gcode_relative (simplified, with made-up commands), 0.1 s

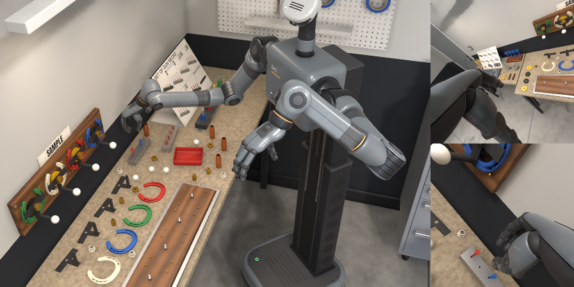R 589 -467 1033, -2 0 -100, 87 -50 -1, 20, tips 17 28 123, 25 65 125, 6 65 125, -13 40 67. L 473 381 1431, 0 0 -100, -100 0 0, 96, tips 17 13 122, 29 -106 123, 6 -107 125, -18 -107 121. Base. Camera 1005 1250 2318, -33 -71 -63, -89 45 -3

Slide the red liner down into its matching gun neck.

T1 G91 G1 X6.0 Y2.4 Z-10.4 A0.1 B-0.1 C1.1 S20.5
